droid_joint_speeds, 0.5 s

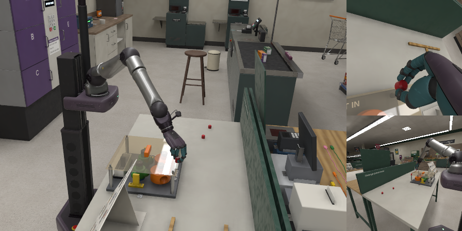R joints 36 60 -15 61 35 26 -30, 600 -469 174, 0 1 -100, 80 -60 0, 14, tips 15 32 124, 24 61 125, 6 62 125, -10 42 56, -22 42 51. Torso joints 828. Base. Camera 722 -1766 964, -10 91 -40, 99 13 4

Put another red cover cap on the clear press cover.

[0.13, 0.14, 0.02, -0.20, 0.00, 0.05, -0.02, 1.00, -0.002, 0.001, 0.000, 0.000, 0.000, 0.000, 0.000, 0.000, 0.000, 0.000, 0.000, 0.000, 0.000, 0.000, 0.000, 0.000, 0.000, 0.000, 0.000]
